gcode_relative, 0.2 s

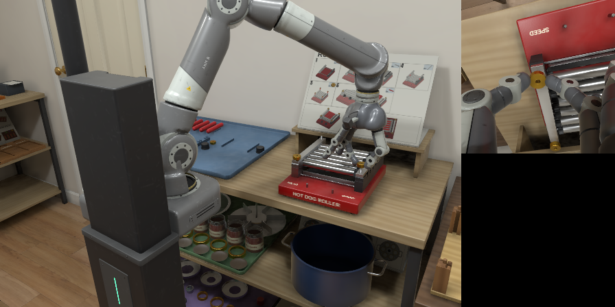R 455 -365 137, 0 0 -100, 19 98 0, 19, tips 0 -23 175, 30 103 174, 0 20 177, -30 94 176. Base. Camera -592 -725 620, 72 58 -39, 61 -79 -5

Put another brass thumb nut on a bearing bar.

G91 G1 X0.5 Y0.1 Z-6.0 A0.0 B0.0 C0.0 S4.8
